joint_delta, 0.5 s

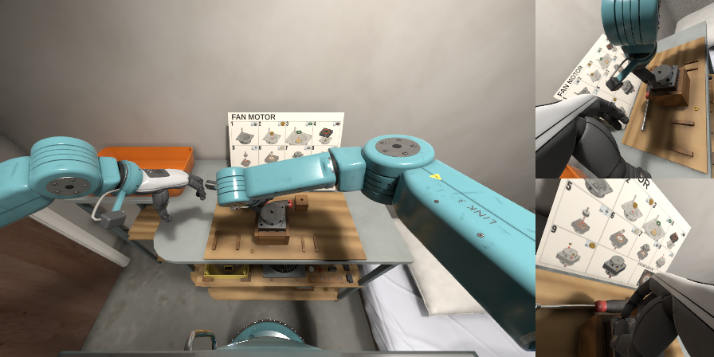R joints 88 -1 -102 91 53 -103 131, 461 15 109, 0 0 -100, 79 -61 0, 0, tips 18 35 106, 19 56 108, 7 44 65. L joints 58 69 -52 136 68 -66 23, 398 207 202, -1 0 -100, -77 64 0, 75, tips 15 -2 124, 24 -92 126, 6 -92 125. Torso joints 319. Base. Head 0 47. Camera 143 0 575, 68 0 -73, 0 -100 0

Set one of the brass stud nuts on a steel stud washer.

R496499497497496503501502t500498500i500502500m500500500 L500500500500500500500499t500500500i500500500m500500500 B500500500 E501500
